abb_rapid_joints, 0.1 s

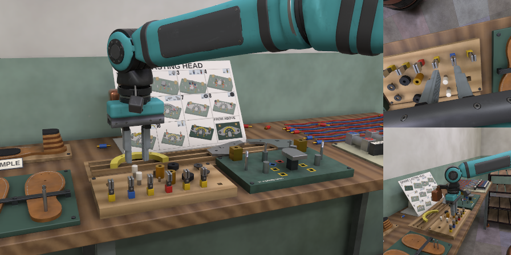R joints 28 6 96 0 79 26, 638 -303 95, 0 0 -100, 80 60 -1, 26. Base. Camera 348 403 379, 23 -93 -28, -97 -24 2
MoveAbsJ [27.7,5.5,95.6,-0.3,78.8,25.8], vmax, fine, tool0;
g_MoveTo 26.1;
Set_base [0.0,0.0,0.0];

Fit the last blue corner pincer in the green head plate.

MoveAbsJ [26.5,6.1,95.8,0.0,78.0,28.2], vmax, fine, tool0;
Set_base [0.0,-0.1,0.0];
